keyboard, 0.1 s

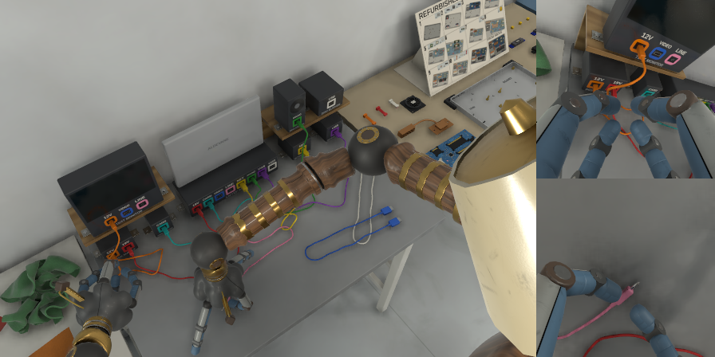R -171 1168 482, 0 100 0, -90 0 44, 21, tips 0 -20 163, 146 0 157, 0 21 163, -146 0 157. L -431 1035 505, -12 44 89, 13 -88 45, 25, tips 0 22 179, 22 0 179, 0 -22 179, -22 0 179. Base. Camera 1184, -4 80 60, 100 5 0

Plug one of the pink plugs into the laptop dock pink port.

R> f4 s1
